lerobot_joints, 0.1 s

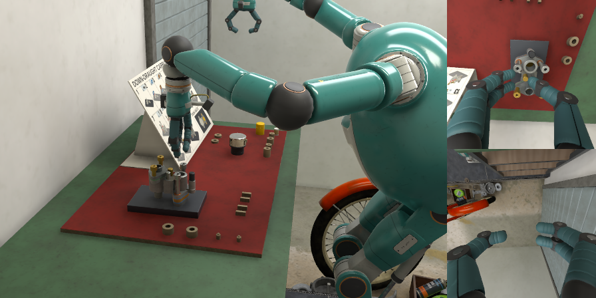R joints 111 85 -60 57 90 -112 -2, 540 -526 297, 1 0 -100, 100 1 1, 42, tips 0 -30 129, 12 29 130, -12 29 130. L joints 87 73 -44 86 -93 103 123, 560 349 158, 0 0 -100, -1 100 0, 21, tips 0 19 145, 12 -18 147, -12 -18 147. Torso joints 394. Base. Camera 262 1387 610, 16 -91 -39, -98 -19 2
{"right_j1.pos": 111.3, "right_j2.pos": 85.1, "right_j3.pos": -60.3, "right_j4.pos": 56.8, "right_j5.pos": 90.2, "right_j6.pos": -112.4, "right_j7.pos": -1.5, "right_grip.pos": 34, "right_thumb_x.pos": 0.0, "right_thumb_y.pos": -30.4, "right_thumb_z.pos": 129.0, "right_index_x.pos": 11.5, "right_index_y.pos": 29.0, "right_index_z.pos": 130.3, "right_middle_x.pos": -11.5, "right_middle_y.pos": 29.4, "right_middle_z.pos": 130.4, "left_j1.pos": 87.4, "left_j2.pos": 73.4, "left_j3.pos": -44.1, "left_j4.pos": 85.9, "left_j5.pos": -93.1, "left_j6.pos": 103.2, "left_j7.pos": 122.6, "left_grip.pos": 16, "left_thumb_x.pos": 0.0, "left_thumb_y.pos": 19.4, "left_thumb_z.pos": 145.1, "left_index_x.pos": 11.5, "left_index_y.pos": -18.2, "left_index_z.pos": 146.6, "left_middle_x.pos": -11.5, "left_middle_y.pos": -18.2, "left_middle_z.pos": 146.5, "t1.pos": 394.2, "forward.pos": 0.0, "left.pos": 0.0, "turn_left.pos": 0.0}

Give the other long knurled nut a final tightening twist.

{"right_j1.pos": 111.3, "right_j2.pos": 85.1, "right_j3.pos": -60.3, "right_j4.pos": 56.8, "right_j5.pos": 90.2, "right_j6.pos": -112.4, "right_j7.pos": -1.5, "right_grip.pos": 33, "right_thumb_x.pos": 0.0, "right_thumb_y.pos": -30.0, "right_thumb_z.pos": 129.0, "right_index_x.pos": 11.5, "right_index_y.pos": 28.9, "right_index_z.pos": 130.4, "right_middle_x.pos": -11.5, "right_middle_y.pos": 29.1, "right_middle_z.pos": 130.3, "left_j1.pos": 86.5, "left_j2.pos": 73.6, "left_j3.pos": -43.5, "left_j4.pos": 88.4, "left_j5.pos": -92.9, "left_j6.pos": 103.2, "left_j7.pos": 144.3, "left_grip.pos": 16, "left_thumb_x.pos": 0.0, "left_thumb_y.pos": 19.8, "left_thumb_z.pos": 145.1, "left_index_x.pos": 11.5, "left_index_y.pos": -18.0, "left_index_z.pos": 146.1, "left_middle_x.pos": -11.5, "left_middle_y.pos": -17.7, "left_middle_z.pos": 146.6, "t1.pos": 394.2, "forward.pos": 0.0, "left.pos": 0.1, "turn_left.pos": 0.0}
